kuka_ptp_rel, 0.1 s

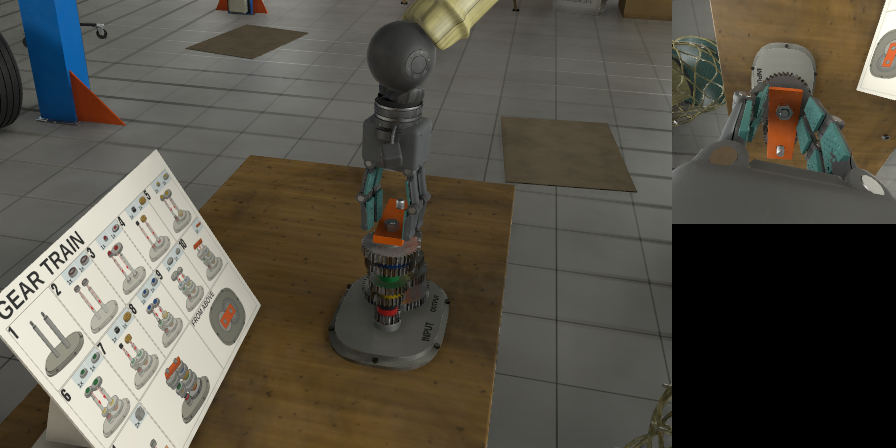R joints 153 -6 27 103 -9 -51 143, 670 58 203, 1 0 -100, 94 -35 0, 50. Torso joints 512. Base. Camera 656 968 688, 9 -87 -48, -99 -11 1

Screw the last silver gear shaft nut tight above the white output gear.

PTP_REL {A1 0.55, A2 0.45, A3 0.21, A4 -0.49, A5 -0.12, A6 -1.17, A7 0.01}
